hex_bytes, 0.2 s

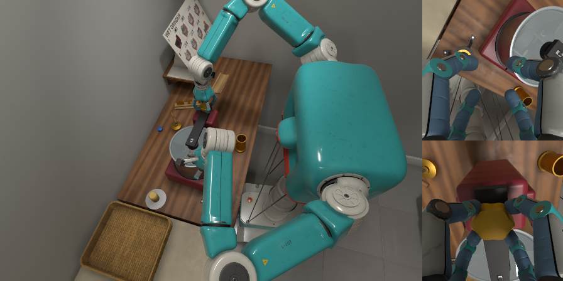R -67 759 639, 0 100 2, 34 2 -94, 37, tips 0 -25 122, 25 0 123, 0 26 122, -25 0 122. L -66 685 318, -28 95 14, -84 -31 44, 46, tips 0 30 123, 30 0 123, 0 -30 123, -30 0 123. Base. Camera 1885, -5 85 52, 100 5 0

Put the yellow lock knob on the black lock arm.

8048028007F381BDA7D3080080080080080080080080C8007F180080E800800800800800800A31800800800800800800800800800800800800800800800
